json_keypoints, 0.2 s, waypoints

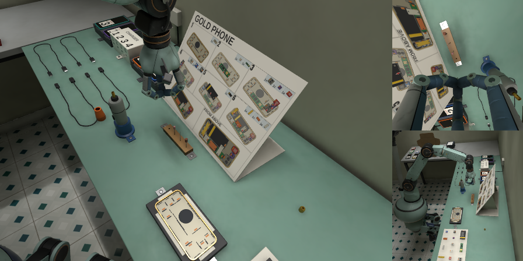R 466 -267 149, 1 0 -100, -8 100 0, 0, tips 0 -8 131, 6 4 131, -6 4 131. Base. Camera 20 -491 561, 64 19 -75, 29 -96 1
{"arm": {"points": [465.6, -267.0, 268.6, 467.0, -276.7, 148.6, 465.5, -256.8, 148.6], "thumb": [0.0, -7.5, 131.0], "index": [6.1, 4.5, 131.4], "middle": [-6.3, 4.0, 130.9]}, "base": [0.0, 0.0, 0.000]}

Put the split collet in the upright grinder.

{"arm": {"points": [458.1, -239.5, 299.3, 452.2, -254.8, 179.4, 464.2, -224.7, 179.3], "thumb": [0.0, 8.9, 116.7], "index": [-15.3, -8.8, 108.0], "middle": [14.5, -8.6, 108.6]}}
